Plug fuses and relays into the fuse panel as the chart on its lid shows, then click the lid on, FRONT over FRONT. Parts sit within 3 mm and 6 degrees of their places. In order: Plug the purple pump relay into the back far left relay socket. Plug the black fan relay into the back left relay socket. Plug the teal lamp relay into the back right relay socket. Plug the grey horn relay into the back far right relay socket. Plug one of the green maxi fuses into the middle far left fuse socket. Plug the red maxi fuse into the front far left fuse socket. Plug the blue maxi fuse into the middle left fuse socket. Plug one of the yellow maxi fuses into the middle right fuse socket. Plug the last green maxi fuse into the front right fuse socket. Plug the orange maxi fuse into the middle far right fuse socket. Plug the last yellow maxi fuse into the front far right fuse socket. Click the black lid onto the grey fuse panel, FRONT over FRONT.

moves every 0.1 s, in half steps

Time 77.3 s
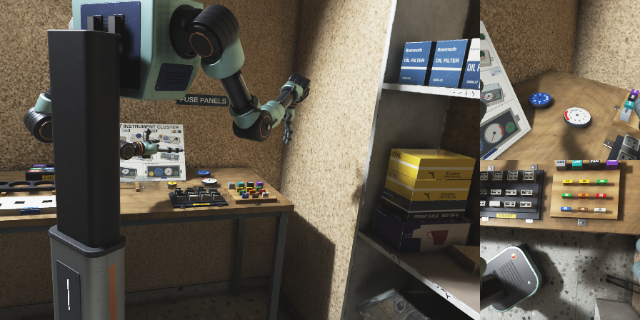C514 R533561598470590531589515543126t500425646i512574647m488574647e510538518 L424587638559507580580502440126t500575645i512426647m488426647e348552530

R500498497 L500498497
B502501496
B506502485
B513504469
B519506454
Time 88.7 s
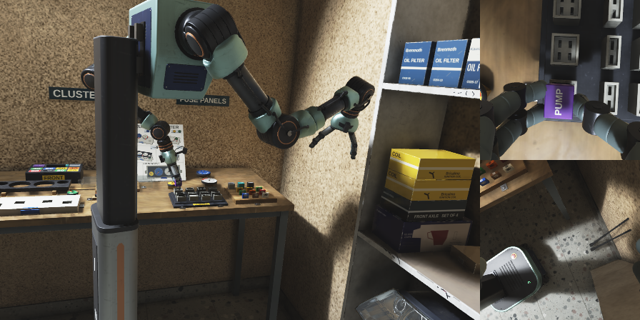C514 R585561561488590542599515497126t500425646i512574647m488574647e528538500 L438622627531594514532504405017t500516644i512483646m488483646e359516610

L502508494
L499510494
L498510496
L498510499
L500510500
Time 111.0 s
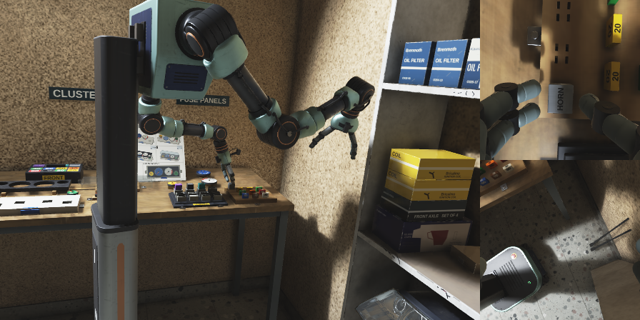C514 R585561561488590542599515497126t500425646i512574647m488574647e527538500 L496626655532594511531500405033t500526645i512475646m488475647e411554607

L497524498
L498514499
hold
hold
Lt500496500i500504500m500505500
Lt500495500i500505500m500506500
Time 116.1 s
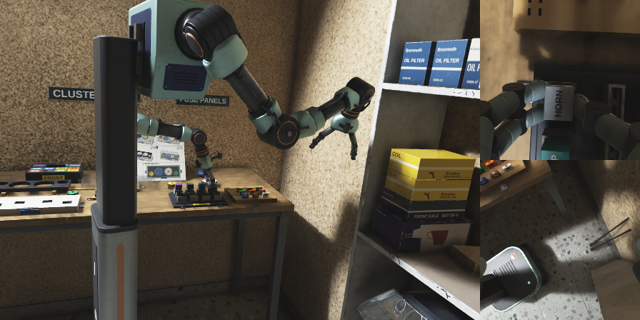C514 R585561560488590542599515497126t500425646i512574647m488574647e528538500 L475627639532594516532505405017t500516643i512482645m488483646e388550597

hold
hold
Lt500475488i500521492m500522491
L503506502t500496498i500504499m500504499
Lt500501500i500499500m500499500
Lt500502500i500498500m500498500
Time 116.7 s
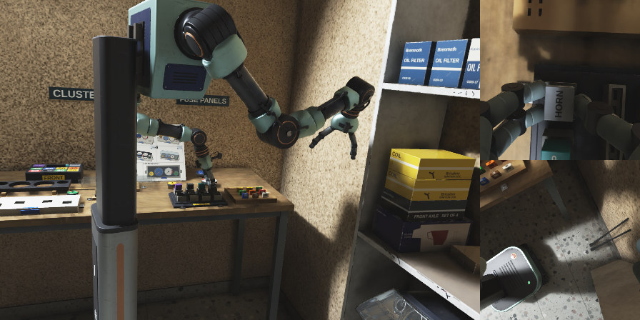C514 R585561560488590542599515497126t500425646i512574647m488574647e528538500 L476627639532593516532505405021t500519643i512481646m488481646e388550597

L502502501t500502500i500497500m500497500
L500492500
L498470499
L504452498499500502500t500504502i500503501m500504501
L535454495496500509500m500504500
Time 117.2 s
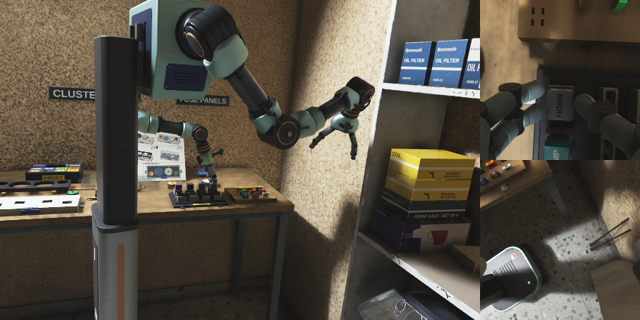C514 R585561561488590542599515497126t500425646i512574647m488574647e527538500 L477621639531594515532505405025t500522645i512480646m488480647e387549599

L572470492492500519500i500504500
L603484489489500526500t500495499i500503499m500504499
L612494486487500530500t500480493i500513495m500514495
L611500485485502531500t500495500i500501500m500500501
L600508487487502530500t500495499i500505499m500504499
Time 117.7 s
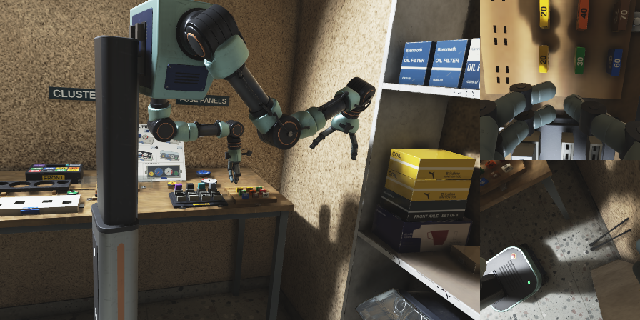C514 R586562561488590542599515497126t500425646i512574647m488574647e527538500 L503619636507600503531501405008t500513643i512487645m488488645e425558595

L567522488492500519500t500506503i500495502m500493502
L535532492t500504502
L508524496500500500500
L500508500i500498501
hold
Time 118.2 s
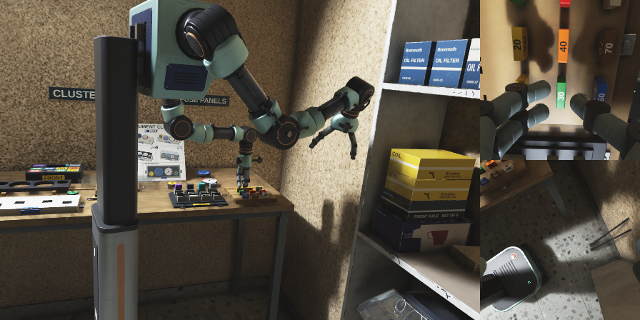C514 R585561560488590542599515497126t500425646i512574647m488574647e527539500 L511625635501600501531501405017t500518645i512484646m488483646e442556595

hold
hold
hold
hold
L496498499
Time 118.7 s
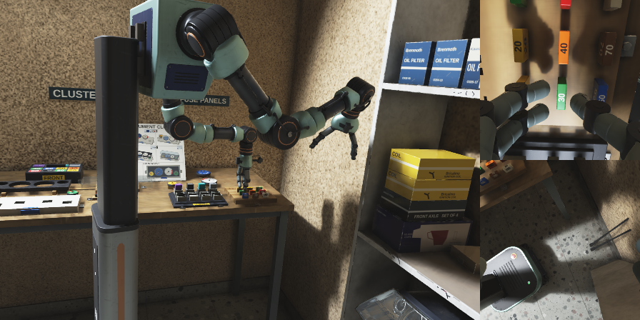C514 R585561561488590542599515497126t500425646i512574647m488574647e527539500 L511625635501600501531501405017t500518645i512483647m488483646e441556595

hold
hold
hold
L497508498
L493518495499500502500
L493524495
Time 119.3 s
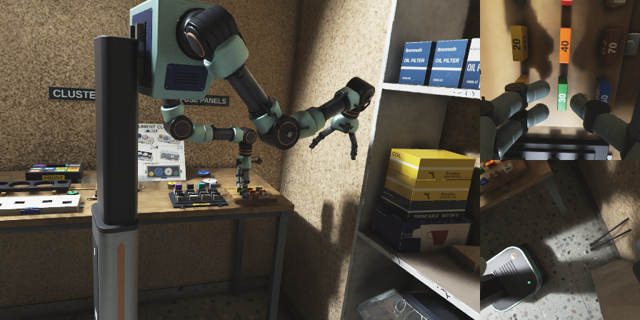C514 R585561561488590542599515497126t500425646i512574647m488574647e527539500 L510627635500600501531500405017t500518645i512483647m488483646e441556595

L497522498
L498512499
hold
hold
Lt500496500i500504500m500504500
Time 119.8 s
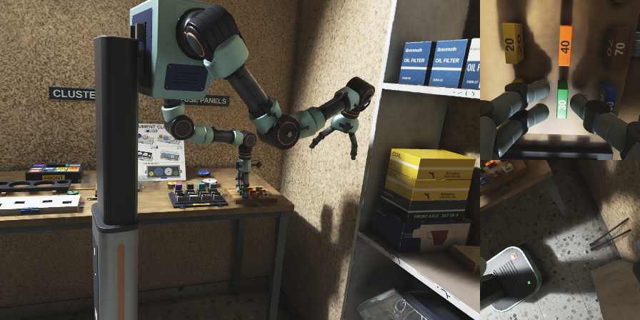C514 R585561561488590542599515497126t500425646i512574647m488574647e527539500 L510630635500600500531500405017t500518645i512483647m488483646e442556595

L497500498t500495500i500505500
Lt500495500i500505500m500505500
Lt500495500i500505500m500505500
Lt500495500i500505500m500505500
Lt500501500i500505500m500502500
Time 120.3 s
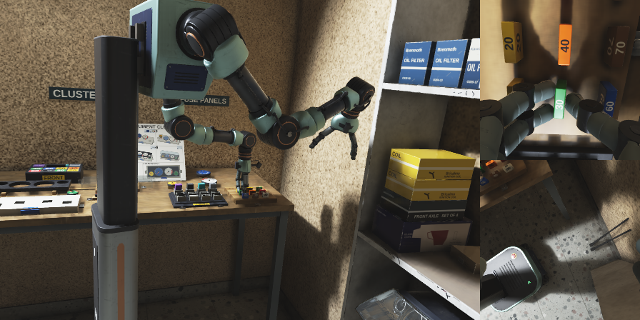C514 R585561561488590542599515497126t500425646i512574647m488574647e527539500 L510630635500600500531500405006t500512646i512489647m488488647e442556595

Lt500485492i500512494m500511495
L498498499t500469480i500523487m500523487
L498494499t500460469i500531480m500531481
L498472499
L495452497t500462472
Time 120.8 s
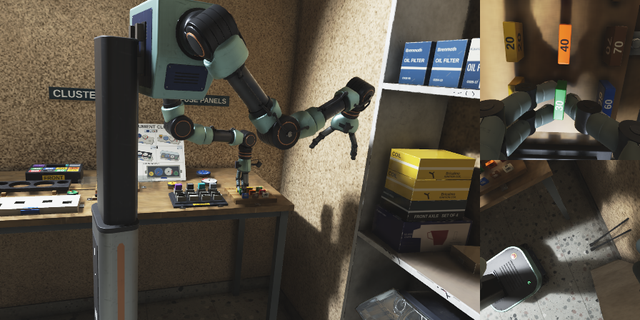C514 R585561561488590542599515497126t500425646i512574647m488574647e527539500 L510628635500600500531500405002t500510644i512491646m488490646e442556595

L475448490t500463472
L448458483502500501500
L420476475
L400490469502498501500
L394498467504498501500
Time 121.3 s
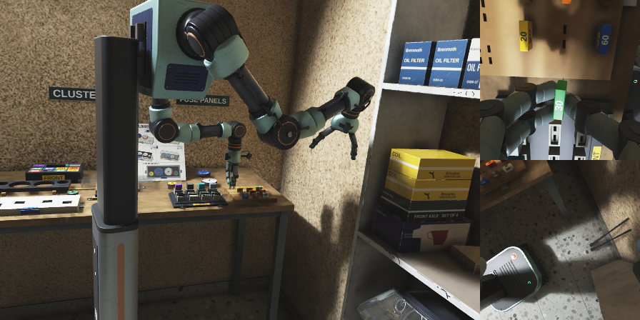C514 R585561560488590542599515497126t500425646i512574647m488574647e527539500 L495620630500600502531502405002t500510644i512491646m488490646e425559591

L390500465504500501500
L395500465503500502500
L395500465503500502500
L396500467503500502500
L394500467
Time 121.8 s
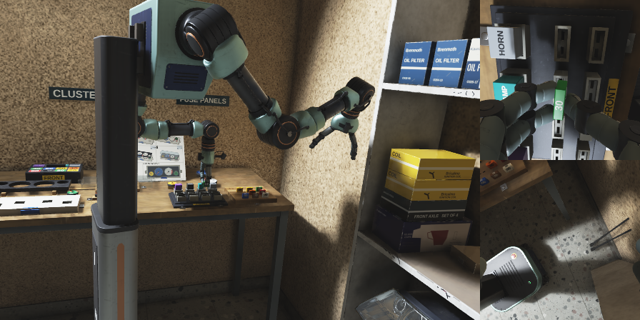C514 R585561561488590542599515497126t500425646i512574647m488574647e527538500 L467620621499600506531506405002t500510644i512491646m488490646e395555585

L394498467503500502500
L398500468
L418506474502500501500
L445512481503500500500
L471510489502500501500
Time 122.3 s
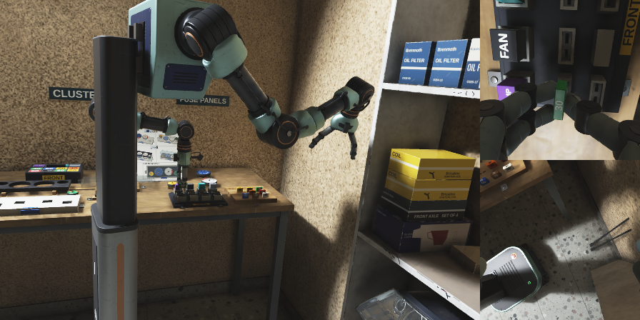C514 R585561561488590542599515497126t500425646i512574647m488574647e527538500 L444621615498600508531508405002t500509644i512491646m488490646e373542585

hold
hold
hold
L498500499
L498502496498496499500
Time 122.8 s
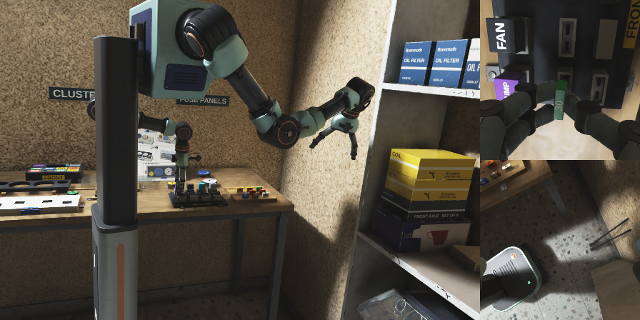C514 R585561561488590542599515497126t500425646i512574647m488574647e527538500 L443622614497600508531508405002t500509644i512491646m488490646e372542585

L500506497498494499500
L500510497
L501510498500498500500
L500510497
L498510499t500464473i500532480m500531481
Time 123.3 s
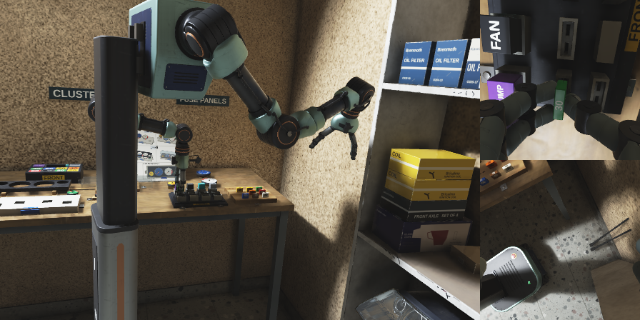C514 R585561561488590542599515497126t500425646i512574647m488574647e527538500 L443624614498600507534507406002t500509644i512491646m488490646e373543584

L498510499
L498510499
L498514499
L498516499
L498516499
